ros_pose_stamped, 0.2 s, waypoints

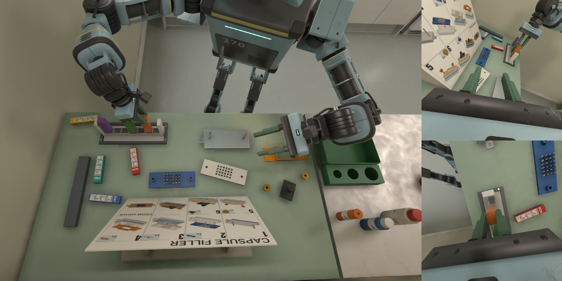R 553 -249 127, -10 25 -96, 94 35 0, 19. L 556 147 226, 36 -80 -47, -87 -47 14, 46. Base. Camera 849 62 799, -40 -8 -91, -32 94 6
right_pose: {position: {x: 0.5529, y: -0.2491, z: 0.1265}, orientation: {x: -0.565, y: -0.814, z: -0.075, w: 0.111}}
right_gripper: {position: 0.0191}
left_pose: {position: {x: 0.5560, y: 0.1471, z: 0.2256}, orientation: {x: 0.754, y: -0.409, z: 0.408, w: 0.312}}
left_gripper: {position: 0.0461}
base: {forward: 0.0000, left: 0.0000, turn_left: 0.000}

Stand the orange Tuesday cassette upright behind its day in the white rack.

right_pose: {position: {x: 0.5529, y: -0.2491, z: 0.1215}, orientation: {x: -0.564, y: -0.815, z: -0.075, w: 0.111}}
right_gripper: {position: 0.0142}
left_pose: {position: {x: 0.5561, y: 0.1472, z: 0.2256}, orientation: {x: 0.754, y: -0.409, z: 0.408, w: 0.312}}
base: {forward: 0.0000, left: -0.0002, turn_left: 0.000}
